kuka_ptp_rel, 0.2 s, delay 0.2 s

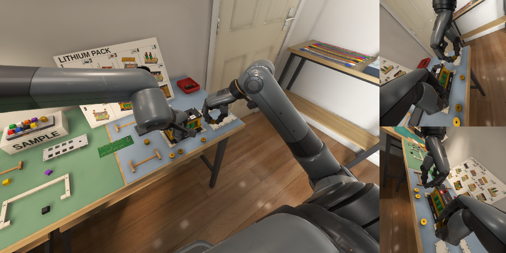R joints 5 49 11 130 76 -91 -16, 472 -278 100, 1 1 -100, 64 77 1, 13, tips 17 31 123, 25 61 124, 6 59 125, -14 43 56. L joints 105 38 -90 104 -105 50 -123, 450 -135 96, 1 1 -100, -76 65 0, 0, tips 17 -38 123, 24 -52 125, 6 -52 125, -13 -40 67. Torso joints 551. Base. Camera 124 -32 504, 63 -27 -73, -40 -92 0

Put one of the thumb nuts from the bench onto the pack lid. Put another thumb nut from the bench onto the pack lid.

R: GRIP(0.0)
L: PTP_REL {A1 -0.51, A2 -0.40, A3 -0.49, A4 0.16, A5 -1.21, A6 -0.36, A7 0.92}
L: GRIP(19.3)
L: SET_thumb({thumb_x -0.2, thumb_y 12.4, thumb_z 0.5})
L: SET_index({index_x 2.1, index_y -14.9, index_z 1.2})
L: SET_middle({middle_x 0.0, middle_y -11.4, middle_z 0.3})
